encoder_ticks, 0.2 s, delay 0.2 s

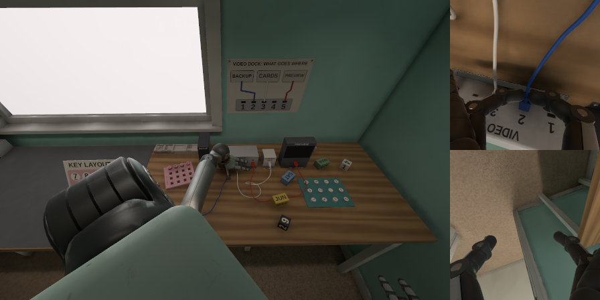R joints -7 -3 5 124 -39 -98 -6, 466 -224 899, 35 -8 -93, 74 64 22, 85, tips 0 -52 145, 23 102 129, 0 50 147, -23 102 129. L joints 9 10 36 82 -26 -70 -47, 536 538 789, 37 15 -92, -76 61 -21, 3, tips 0 13 129, 23 -98 133, 0 -8 130, -23 -96 135. Torso joints 823. Base. Head 50 44. Camera 106 64 1554, 46 55 -70, 77 -64 0
1973,2017,2104,3454,1603,937,1974,85,0,-52,145,23,102,129,0,50,147,-23,102,129,2146,2164,2458,2980,1754,1255,1513,3,0,13,129,23,-98,133,0,-8,130,-23,-96,135,823,0,0,2048,2617,2549

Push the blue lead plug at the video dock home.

1973,2017,2104,3454,1603,937,1974,85,0,-52,145,23,102,130,0,49,147,-23,102,130,2146,2164,2459,2979,1754,1255,1513,4,0,14,129,23,-100,131,0,-11,131,-23,-101,130,823,0,0,2048,2617,2549
